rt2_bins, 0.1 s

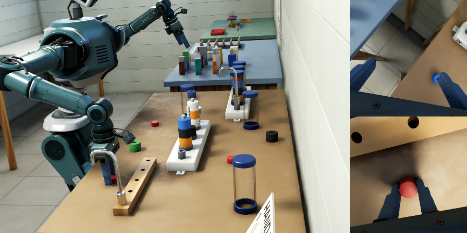R 289 -554 14, 2 1 -100, 0 -100 -1, 28. L 345 504 234, 37 18 -91, 44 -90 0, 110. Base. Camera 753 -1750 588, -20 93 -30, 98 18 -8

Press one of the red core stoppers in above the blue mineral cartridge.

0 133 132 139 128 128 128 210 128 128 128 128 128 128 0 128 128 128
